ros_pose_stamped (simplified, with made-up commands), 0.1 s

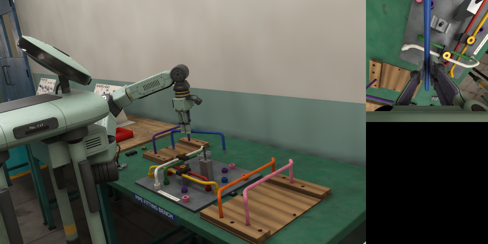R 650 17 187, 0 1 -100, -93 -36 0, 11. Base. Camera -290 -1213 652, 58 77 -27, 77 -62 -13
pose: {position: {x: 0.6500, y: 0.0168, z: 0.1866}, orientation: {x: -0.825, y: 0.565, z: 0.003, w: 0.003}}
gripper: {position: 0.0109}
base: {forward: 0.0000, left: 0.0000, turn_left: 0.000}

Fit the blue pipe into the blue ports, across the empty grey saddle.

pose: {position: {x: 0.6414, y: -0.0084, z: 0.1825}, orientation: {x: -0.777, y: 0.629, z: -0.002, w: 0.001}}
gripper: {position: 0.0003}
